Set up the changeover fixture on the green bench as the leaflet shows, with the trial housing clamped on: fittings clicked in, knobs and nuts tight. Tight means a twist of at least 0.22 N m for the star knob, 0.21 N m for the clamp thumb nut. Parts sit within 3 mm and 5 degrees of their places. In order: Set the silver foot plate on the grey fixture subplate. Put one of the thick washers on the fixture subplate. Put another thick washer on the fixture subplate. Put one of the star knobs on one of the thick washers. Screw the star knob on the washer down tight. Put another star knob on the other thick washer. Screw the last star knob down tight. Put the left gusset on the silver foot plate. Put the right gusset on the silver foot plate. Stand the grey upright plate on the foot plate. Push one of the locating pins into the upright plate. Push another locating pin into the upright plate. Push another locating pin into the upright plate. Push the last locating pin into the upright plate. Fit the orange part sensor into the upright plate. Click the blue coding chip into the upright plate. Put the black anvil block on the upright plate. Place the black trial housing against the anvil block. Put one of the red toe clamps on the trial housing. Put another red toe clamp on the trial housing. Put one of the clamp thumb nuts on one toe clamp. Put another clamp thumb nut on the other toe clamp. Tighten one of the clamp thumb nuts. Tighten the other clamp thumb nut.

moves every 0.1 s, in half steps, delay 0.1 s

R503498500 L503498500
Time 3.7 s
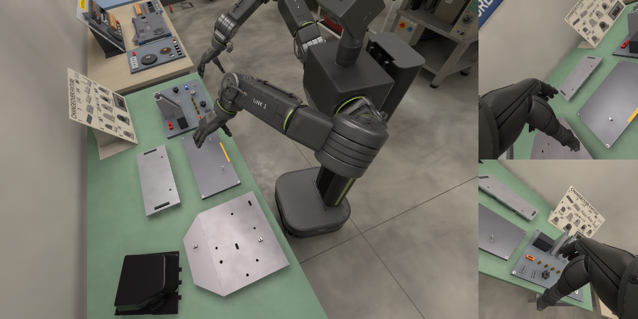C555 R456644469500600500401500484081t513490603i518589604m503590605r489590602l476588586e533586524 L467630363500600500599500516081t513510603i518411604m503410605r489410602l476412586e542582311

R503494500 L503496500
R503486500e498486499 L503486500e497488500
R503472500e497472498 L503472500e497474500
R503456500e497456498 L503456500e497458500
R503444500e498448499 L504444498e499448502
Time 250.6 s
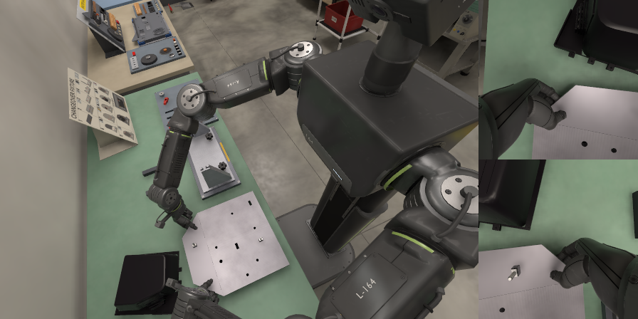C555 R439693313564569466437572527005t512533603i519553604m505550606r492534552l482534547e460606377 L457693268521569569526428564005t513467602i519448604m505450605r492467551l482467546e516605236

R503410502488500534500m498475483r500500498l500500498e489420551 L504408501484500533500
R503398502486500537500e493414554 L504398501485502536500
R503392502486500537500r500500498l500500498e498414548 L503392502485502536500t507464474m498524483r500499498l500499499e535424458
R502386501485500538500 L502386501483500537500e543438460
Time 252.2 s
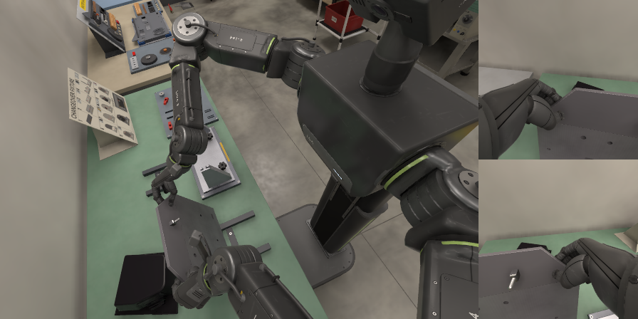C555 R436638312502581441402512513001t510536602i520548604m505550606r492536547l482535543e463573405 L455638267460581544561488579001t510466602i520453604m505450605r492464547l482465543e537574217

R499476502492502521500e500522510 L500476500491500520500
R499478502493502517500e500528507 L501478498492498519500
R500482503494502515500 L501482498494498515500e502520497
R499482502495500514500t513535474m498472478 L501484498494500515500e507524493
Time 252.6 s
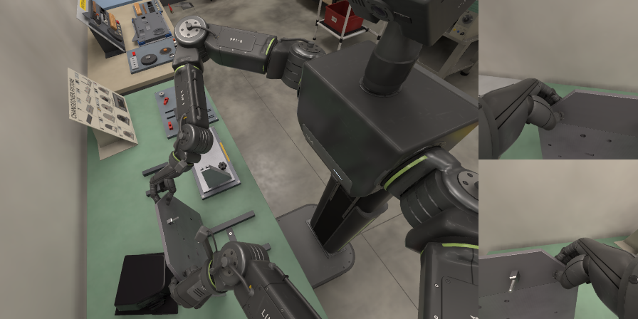C555 R435635312493578437401502513001t509535602i520547603m505550606r492536547l482535543e463576407 L454635267451578540561498579001t509466602i519454604m505450605r492464547l482465543e538575216

R500484500495500514500 L501484498495500514500t512465475i497516492m498526480e502524497
R502484501495500514500i497485493 L501484498495500514500
R502478501 L501476498
R500466503497500508500 L501466498497500508500t514464474m498526479
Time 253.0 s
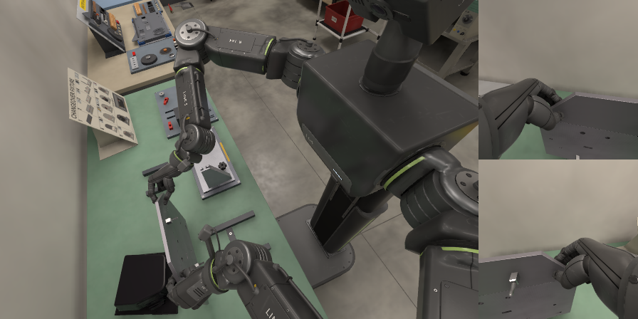C555 R434633311487575435401494513001t509535602i520546603m505550606r492536547l482535543e463578408 L453633266445575538561505579001t508466602i519455604m505450605r492464547l482465543e539579215

R499454502 L501454498
R497446500 L500446497
R499452502t514536473m498472477 L500452497
L501466498
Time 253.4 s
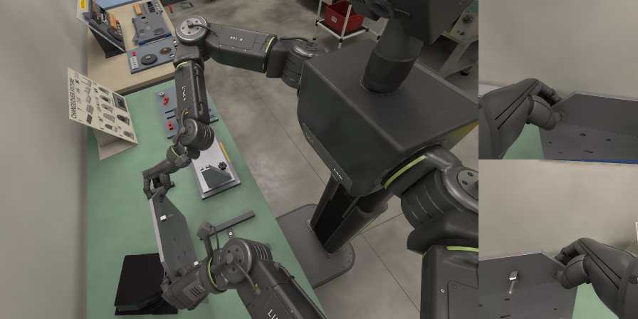C555 R433627311486574434401492513001t509535602i520547604m505550606r492536547l482535543e463576409 L452627266444574537561507579001t509466602i519454604m505450605r492464547l482465543e540577215

R503482502 Le499488504
hold
hold
hold
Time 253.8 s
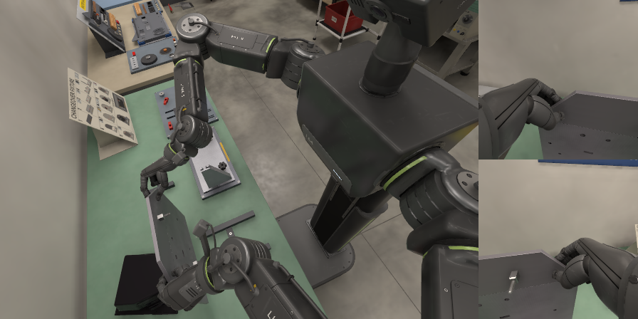C555 R433625311486574434401493513001t510535602i520547604m505550606r492536547l482535543e464575410 L451624266444574537561507579001t509466602i519454604m505450605r492464547l482465543e541575215

Lt514464474m499527478
Rt515536473m498471476
hold
hold
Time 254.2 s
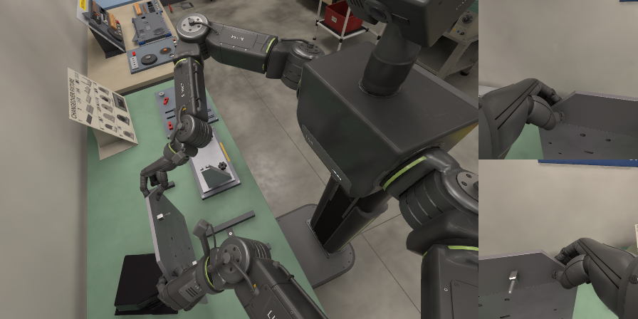C555 R433624311486574434401492513001t510535602i520547604m505550606r492536547l482535543e464575410 L451624266444574537561507579001t509466602i519454604m505450605r492464547l482465543e541575215

hold
hold
R505492503 L507494500t515464474
R507492505e500492497
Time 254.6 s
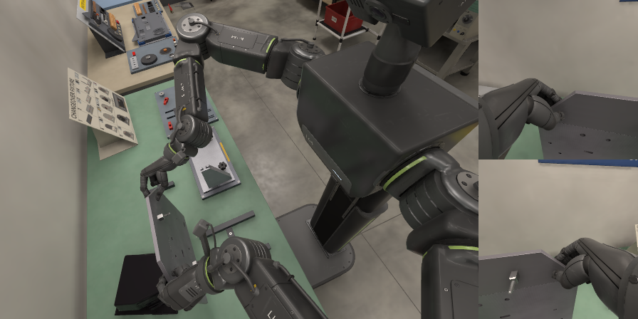C555 R433624311486574434401492513001t510534602i520547604m505550606r492536547l482535543e464575410 L451624266444574537561508579001t509466602i519454604m505450605r492464547l482465543e541575215

Re499494494
L507492500
hold
hold
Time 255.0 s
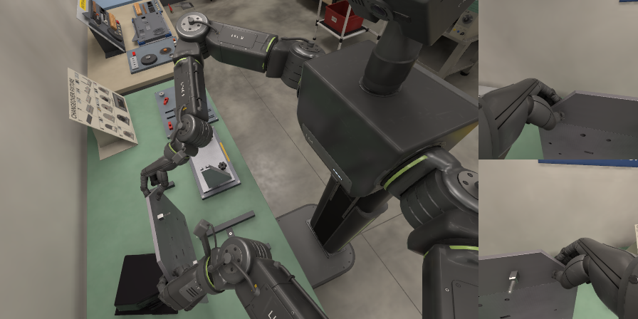C555 R433624311486574434401492513001t510534602i520547604m505550606r492536547l482535543e464574410 L452624266444574537562508578002t510466602i519454604m505450605r492464547l482465543e541575215

R500472503 L503472500
R499446502 L501446498
R496414499e510458500 L498416496
R496394499e514444500 L498394496
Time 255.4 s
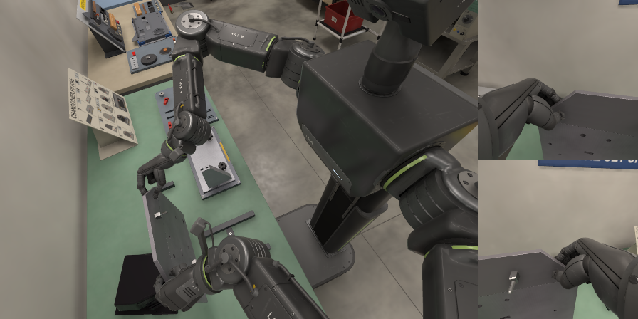C555 R432620310486574434401493513002t510534602i520547604m505550606r492536547l482535543e464573410 L451620265444574537562507578002t510466602i519454604m505450605r492464547l482465543e542574215

R493382500e517440500 L495380497
R493378500e518442498 L495378497
R494392501e516452494 L495392497
R497414500e512464494 L497414498
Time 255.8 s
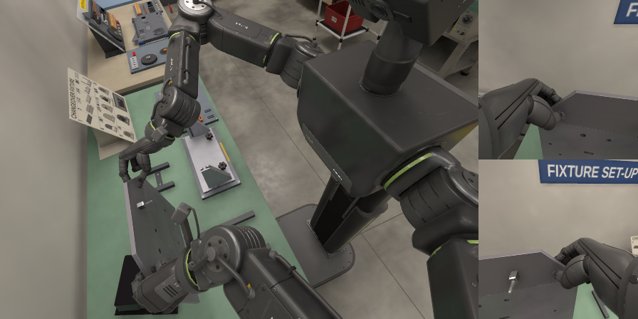C555 R431602310486574434401493513002t510534602i520547604m505550606r492536547l482535543e467564411 L449602265444574537562507578002t510466602i519454604m505450605r492464547l482465543e544565216

R499444502e506480495 L500444497
Re503488495
hold
hold
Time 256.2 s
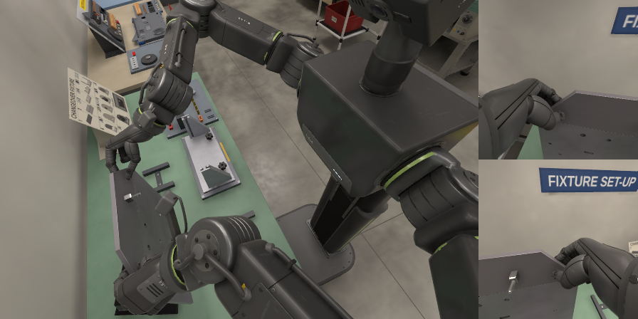C555 R430594309486574434401493512002t510534602i520547604m505550606r492536547l482535543e469560411 L448594264444574537562507578002t510466602i519454604m505450605r492464547l482465543e545561217

hold
R507492505
B499498500
B497492500
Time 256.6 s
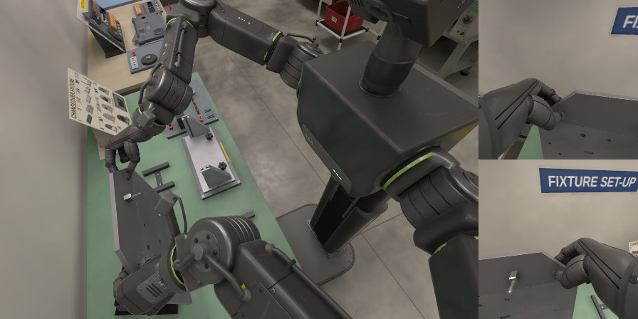C555 R430594309486574434401492512002t510534602i520547604m505550606r492536547l482535543e469559411 L448594264444574537562508578002t510466602i519454604m505450605r492464547l482465543e545561217

L508492503 B493483500
B489474500
L506490516497498500500 B486466500
B483458499
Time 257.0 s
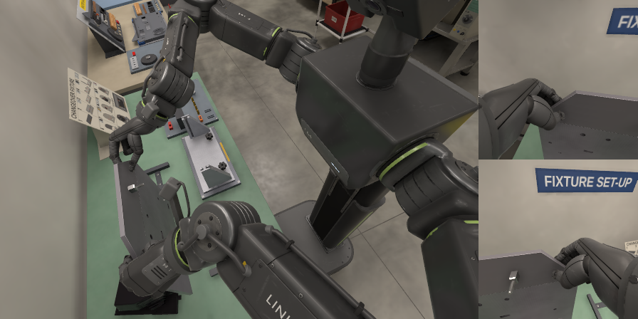C555 R430594317486574435401492512002t510534602i520547604m505550606r492536547l482535543e469559418 L448594272444573538562507578002t510466602i519454604m505450605r492464547l482465543e546560224

B480451499
B477446499
B476442500
L507494500500498500500 B474438500
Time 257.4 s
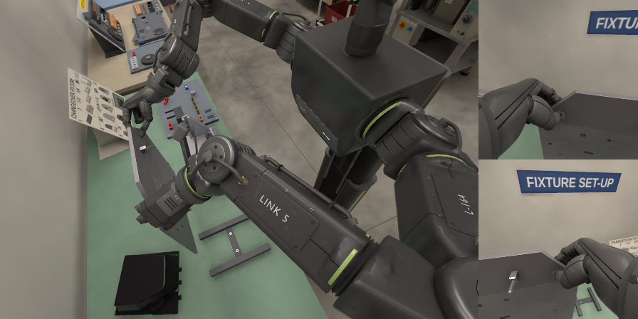C555 R430594342486574434401492513002t510534602i520547604m505550606r492536547l482535543e469559440 L448594297443574537562508578002t510466602i519454604m505450605r492464547l482465543e545560246

Lt515464473i498515492 B474436500
B473436499
B474437499
Li501517491m500526478 B475439499
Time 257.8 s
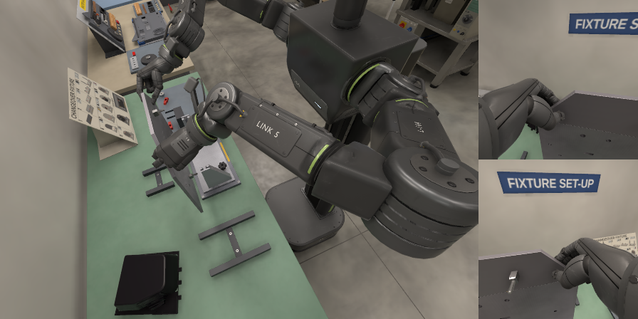C555 R430594372486574434401492513002t510534602i520547604m505550606r492536547l482535543e470559469 L449594327444574537562508578002t509467602i514453604m504451605r492464547l482465543e546560275

B476442500
B478447500
Li498514493 B480453499
B483460499
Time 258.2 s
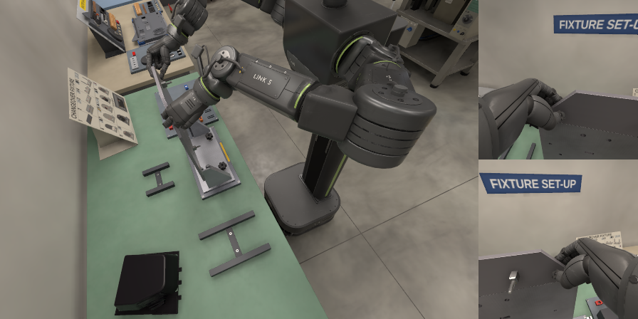C555 R430594399486574434401493513002t510534602i520547604m505550606r492536547l482535543e470559496 L449594354444574537562508578002t510467602i520454604m505450605r492464547l482465543e546561302

B486467500
Rt515536472i497486493 Li493510495 B490475500
B493484500
Li494512494 B497493500
